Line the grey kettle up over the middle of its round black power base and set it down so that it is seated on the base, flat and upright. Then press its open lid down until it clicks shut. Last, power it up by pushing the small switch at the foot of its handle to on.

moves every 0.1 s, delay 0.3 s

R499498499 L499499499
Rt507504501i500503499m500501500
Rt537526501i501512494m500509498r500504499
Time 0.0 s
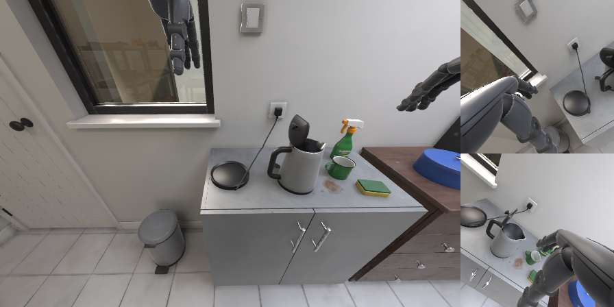C534 R600527322500600500498500600096t517487622i529606624m506607625r482607621e632504230 L478507338500600500502500400096t517513622i529394623m506393625r482393621e414493282

R498499498t558556488i503527483m500525493r499513495 L498499498
Rt552582468i504532476m500533487r497528485
Rt513589453i503524481m500530484r497530480
Rt484566462m500522484
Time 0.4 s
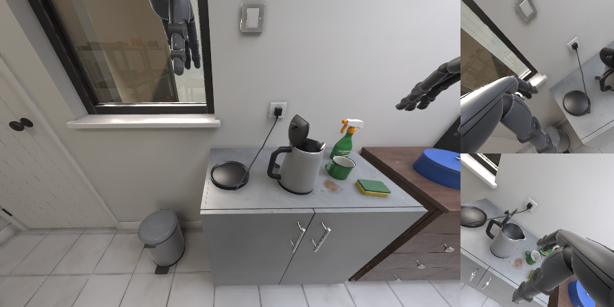C534 R600527322500600500498500600084t565522619i531622616m506624621r481615618e632504230 L478507338500600500502500400096t517513622i529394623m506393625r482393621e414493282

Rt482532481i501506494m500510491r499509492
Rt492508496i500502497m500502497
Rt498501500i498485508m500489508r500496504
Rt500499502i496459511m500465515r502477513
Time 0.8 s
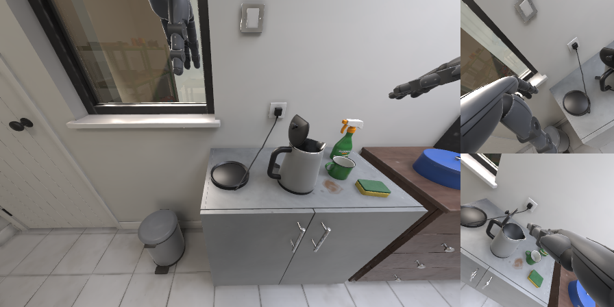C534 R600527322500600500498500600029t566598576i533638603m506650604r479641601e632504230 L478507338500600500502500400096t517513622i529394623m506393625r482393621e414493282

Rt501497503i495449503m500446509r504454512
Ri496460494m500452500r505450503
Rt502497502m500469492r503463494
hold
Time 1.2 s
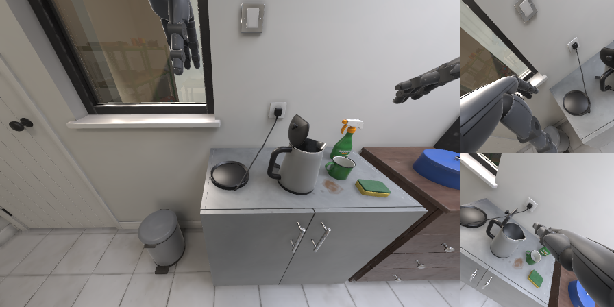C534 R600527322500600500498500600000t565598577i529601612m506616619r481618613e632504230 L478507338500600500502500400096t517513622i529394623m506393625r482393621e414493282

Rr501493496
Rr500497498
R498506500504497498500
R496517502509491496500r500499499
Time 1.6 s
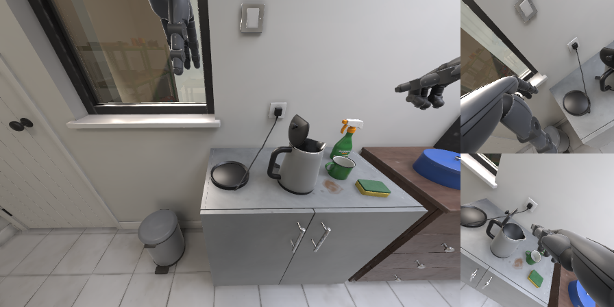C534 R600527322500600500498500600000t567595579i527581605m506585611r484581607e632504230 L478507338500600500502500400096t517513622i529394623m506393625r482393621e414493282

R495525505511488495500
R495529507512487494500
R494532509512487493500
R494534510512488492500
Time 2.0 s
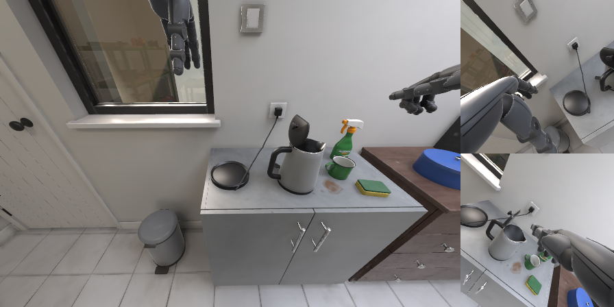C534 R599534324504599511487490599000t567595579i527581605m506585611r484579605e636513230 L478507338500600500502500400096t517513622i529394623m506393625r482393621e414493282

R492535510513488492500
R489537511513488492500e506576520 Le501501501
R486538513513489492500e498573519
R485539513512490491500e494559510
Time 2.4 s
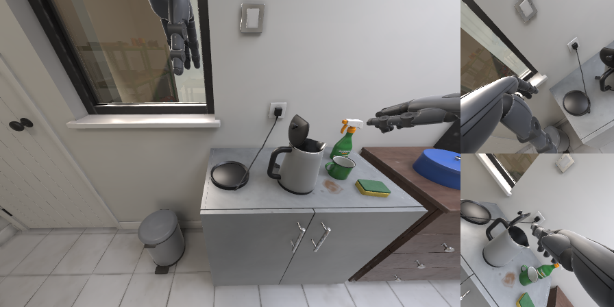C534 R597549329511594531467474591000t567595579i527581605m506585611r484579605e643537233 L477507338500600500502500400096t517513622i529394623m506393625r482393621e414493282

R481538512513491490500
R478538512513492490500
R474537513514493489500
R471535514514494489500
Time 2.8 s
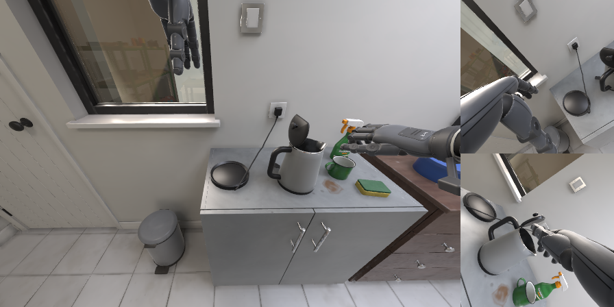C534 R590567336517585550449464578000t567595579i527581605m506585611r484579605e640564239 L477507338500600500502500400096t517513622i529394623m506393625r482393621e414493282

R468531513514495488500e474551514
R465528513514497487500
R463524513513499486500
R463521513512501486500
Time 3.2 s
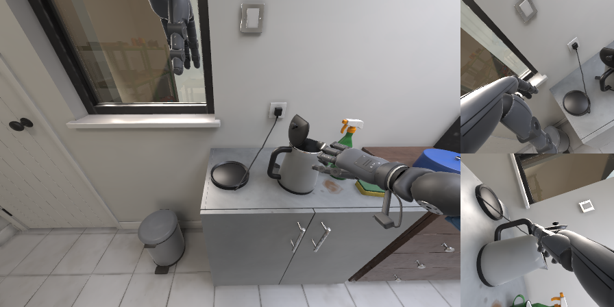C534 R578582343524569568436459564000t567595579i527581605m506585611r484579605e633583242 L478507338500600500502500400096t517513622i529394623m506393625r482393621e414493282

R464516513511503485500
R465511513510505484500
R466508514508506484500
R468505514507506483500
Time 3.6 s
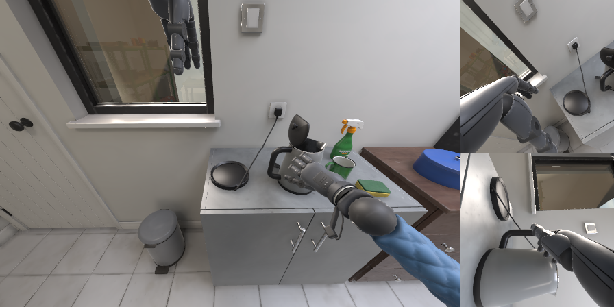C534 R562592350538549579428463558000t567595579i527581605m506585611r484579605e615603250 L478507338500600500502500400096t517513622i529394623m506393625r482393621e414493282

R470502515505507483500
R471501517503507483500
R472500519502507483500
R474500521500507483500
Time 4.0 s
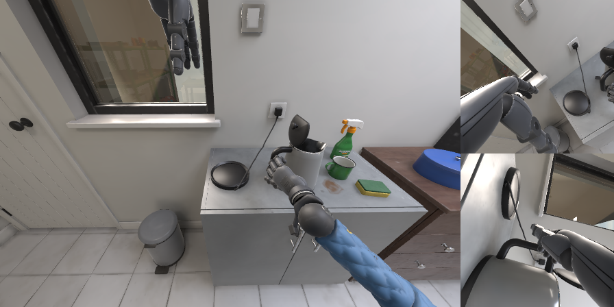C534 R549594357556529578426475562000t567595579i527581605m506585611r484579605e596613259 L478507338500600500502500400096t517513622i529394623m506393625r482393621e414493282

R476502524498507484500
R476506528496506484500e469487531
R483506521496504488500e480485526
R493501508
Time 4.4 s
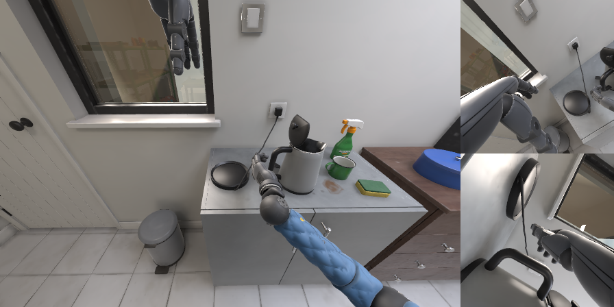C534 R538595367570512571429494570000t567595579i527581605m506585611r484579605e579612271 L478507338500600500502500400096t517513622i529394623m506393625r482393621e414493282

R500499500
R501499498500499500500
R501499499
R508499503
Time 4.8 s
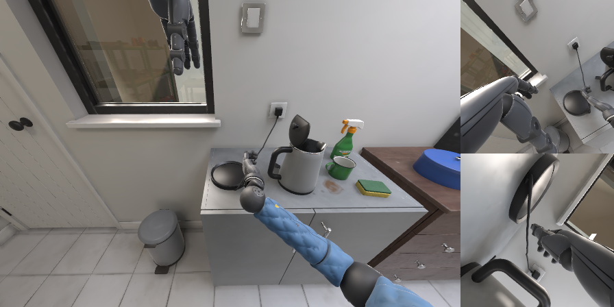C534 R533596372573506568432505573000t567595579i527581605m506585611r484579605e574609277 L478507338500600500502500400096t517513622i529394623m506393625r482393621e414493282

R521499510
R529499514
R530499514
R527498513
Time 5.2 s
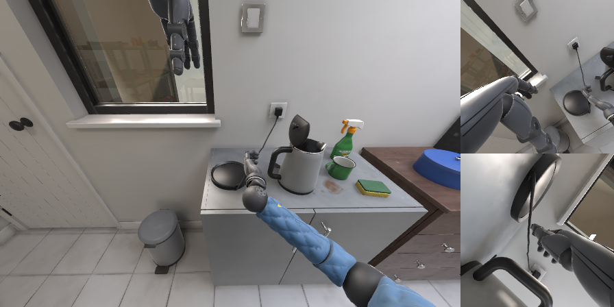C534 R537596374573506568432505573000t567595579i527581605m506585611r484579605e577608277 L478507338500600500502500400096t517513622i529394623m506393625r482393621e414493282

R523498511
R515498507
R506498502
hold
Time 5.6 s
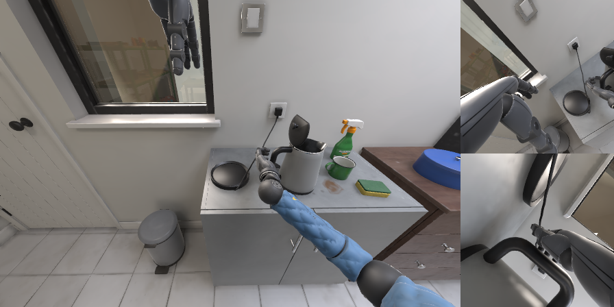C534 R549596381573506568432505573000t567595579i527581605m506585611r484579605e584606278 L478507338500600500502500400096t517513622i529394623m506393625r482393621e414493282

hold
Ri499494503m500494504r501494503
hold
Ri499494503m500492501r501494503
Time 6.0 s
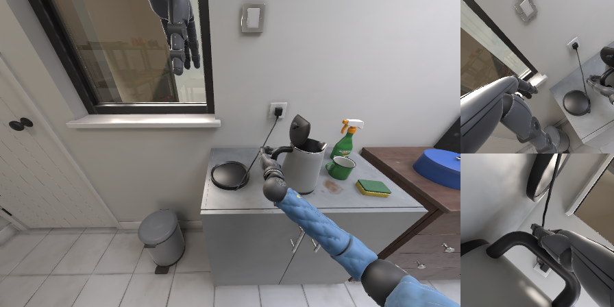C534 R551596381573506568432505573000t567595579i527581605m506585611r484579605e585605278 L478507338500600500502500400096t517513622i529394623m506393625r482393621e414493282

Ri499494503m500490498r501492501
Ri499494503m500490498r501492500
Ri499494502m500491499r501491499
Ri499494502m500491499r501491498
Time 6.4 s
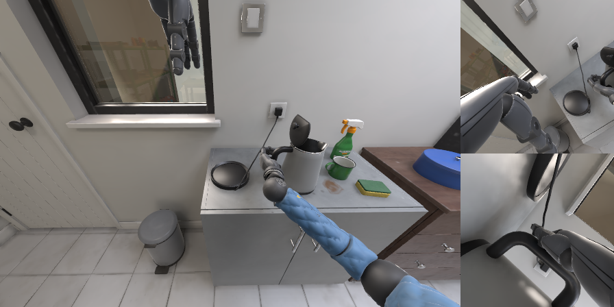C534 R551596381573506568432505573000t567595579i526574609m506576613r485572609e585605278 L478507338500600500502500400096t517513622i529394623m506393625r482393621e414493282

Ri499494502m500491498r501491498
Ri499493501m500491498r501491498
Ri499492500m500491497r501491498
Ri499491498m500491497r501492497
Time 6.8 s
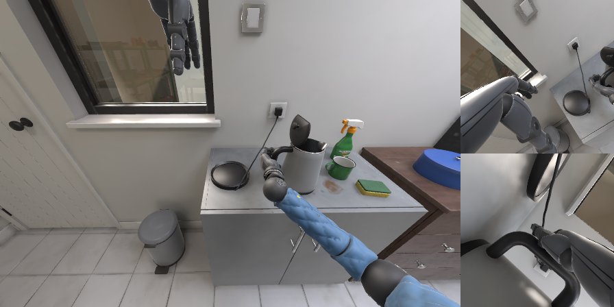C534 R551596381573506568432505573000t567595579i526566612m506564612r486560607e585605278 L478507338500600500502500400096t517513622i529394623m506393625r482393621e414493282

Ri499491498m500491497r501492496
Ri499491497m500491496r501492496
Ri499491497m500492496r501492496
R500498499i499491496m500492495r501492496
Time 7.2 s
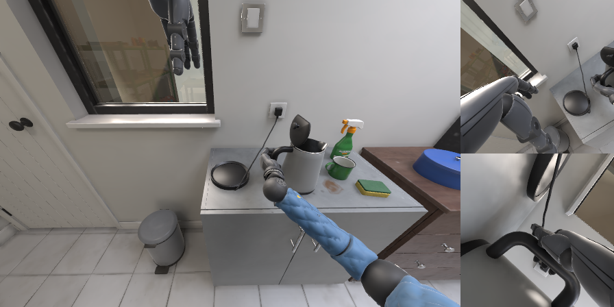C534 R551596381573506568432505573000t567595579i525556611m506553608r487550604e585605278 L478507338500600500502500400096t517513622i529394623m506393625r482393621e414493282

R500497498i499491496m500492495r501492496
Ri499492495m500492495r501493495
Ri499492495m500493496r500494496
R500499499i499492495m500496497r500496497
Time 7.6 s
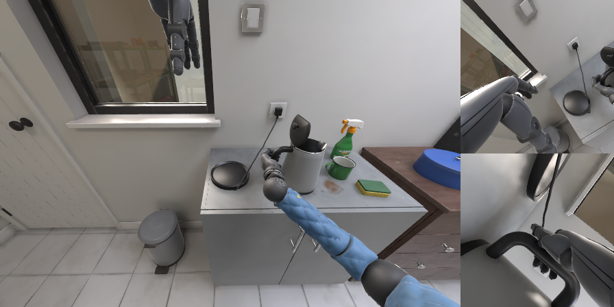C534 R551596381573506568432505573000t567595579i524545607m506543603r488540599e585605278 L478507338500600500502500400096t517513622i529394623m506393625r482393621e414493282

Ri500494496
Ri500494492m500494490r500494490
Ri500495492m500494489r500494490
Ri500496493m500494489r500494490
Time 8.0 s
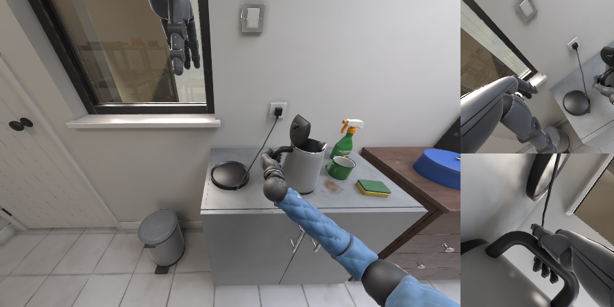C534 R551596381573506568432505573000t567595579i523535601m506536598r488534595e585605278 L478507338500600500502500400096t517513622i529394623m506393625r482393621e414493282

Ri500498494m500497491r500495489
Ri500499495m500498492r500496489
Ri500500496m500499493r500496489
Ri500500496m500499493r500497489
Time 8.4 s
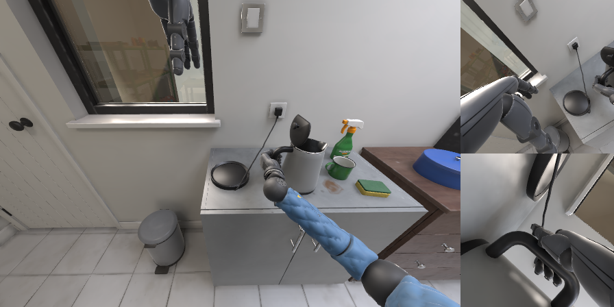C534 R551596381573506568432505573000t567595579i523530592m506529586r488527584e585605278 L478507338500600500502500400096t517513622i529394623m506393625r482393621e414493282

Ri500500496m500499493r500497489
Ri500500496m500500493
Ri500501496m500500494r500499493
Rt499500501i500501496
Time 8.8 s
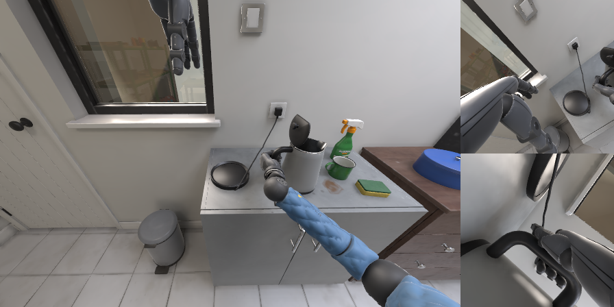C534 R551596381573508568431505572000t567595579i523530586m506529580r489524575e585605277 L478507338500600500502500400096t517513622i529394623m506393625r482393621e414493282

hold
hold
Ri500501496
R500495498
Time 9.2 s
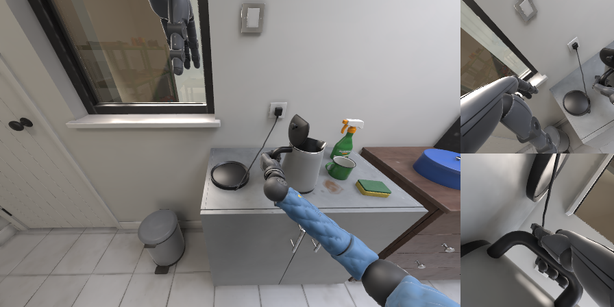C534 R551596381573508568431505572000t568595579i523531582m506529578r489524573e585605277 L478507338500600500502500400096t517513622i529394623m506393625r482393621e414493282

R500486499
R499475499500501498500
R499466500
R499464500t503497502i500501498
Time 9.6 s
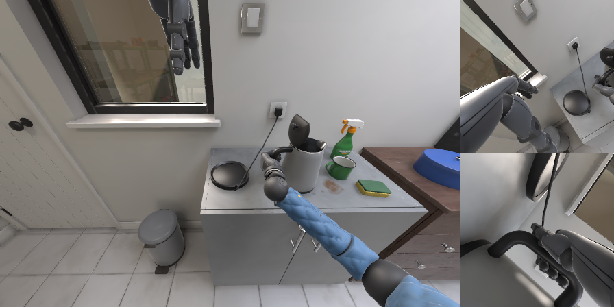C534 R551595381573508568431504572000t567596578i523532580m506528578r489524573e585605277 L478507338500600500502500400096t517513622i529394623m506393625r482393621e414493281

R499465499499500495500e501485515
R499467499498500495500e501484515
R498467500498499496500e499485514
R495469499498498496500e498486513
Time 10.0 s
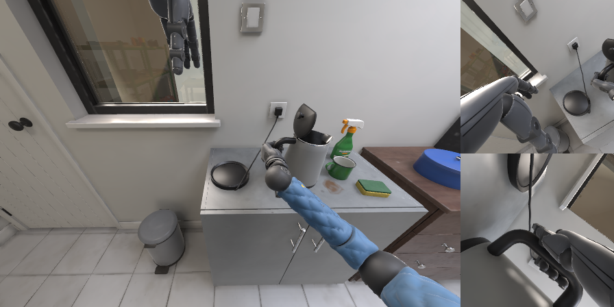C534 R550583381573508568432504573000t565597578i523532580m506528577r489523573e584601282 L478507338500600500502500400096t517513622i529394623m506393625r482393621e414493281

R491471498498497495500e498487512
R487476497498495495500e498489510
R481483495498492495500e499492507
R476488494498489496500e500495504
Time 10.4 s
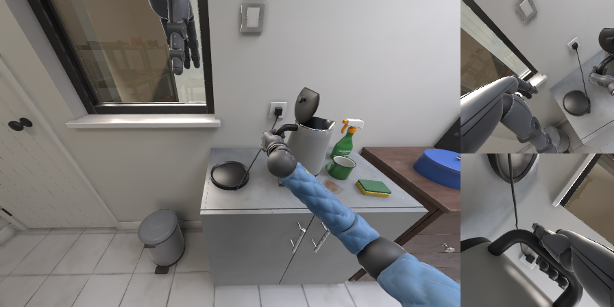C534 R549571381571508570430507571000t566597578i523532580m506528577r489523573e584596287 L478507338500600500502500400096t517513622i529394623m506393625r482393621e414493281

R469493492499486496500e500497503
R464495491499484496500e501497502
R463496491499483497500e501497503
R463496492499483497500e501496503
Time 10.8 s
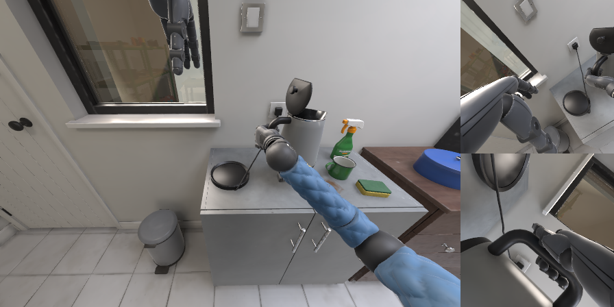C534 R538567380559508580419508558000t566597578i523532580m506528577r489523573e583594288 L478507338500600500502500400096t517513622i529394623m506393625r482393621e414493281

R465497492499484496500e502494504
R466495492500484497500e503492505
R467495492500482497500e505492505
R467496493500482496500e506490506
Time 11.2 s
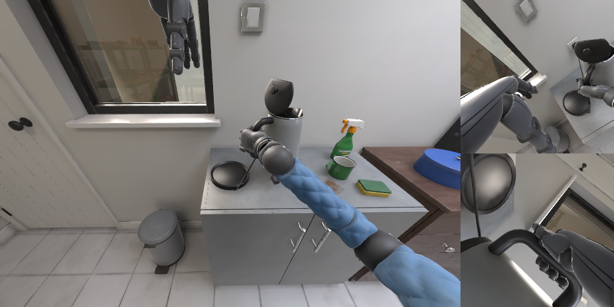C534 R521567377537509593407509536000t566597578i523532580m506528578r489523573e583593289 L478507338500600500502500400096t517513622i529394623m506393625r482393621e414493281

R468496493501482496500e507487507
R468495493501481497500e507485508
R470495493500481497500e507482509
R471496494501482497500e506479511
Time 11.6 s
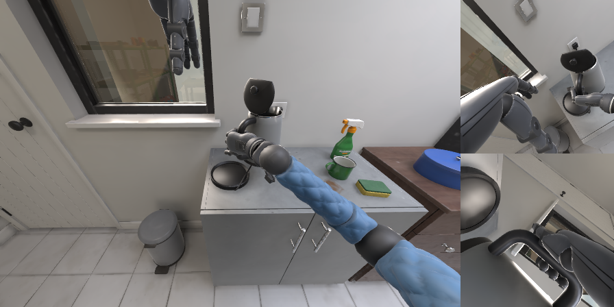C534 R506567374511509599401509510000t566597578i523532580m506528578r489523573e584590291 L478507338500600500502500400096t517513622i529394623m506393625r482393621e414493281

R471495494501485497500e503479511
R472495495501487497500e498481511
R474496495502492497500e492489508
R478500495e488499504
